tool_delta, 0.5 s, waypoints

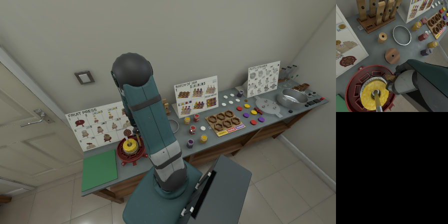R -211 722 414, -50 80 -34, 74 59 33, 0, tips 21 51 117, 23 53 76, 5 53 80. Base. Head -53 49. Camera 902, 0 75 66, 100 0 0

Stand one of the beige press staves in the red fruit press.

R503504504500500500500t500509495i500500500m500501500 B500500500 E500500
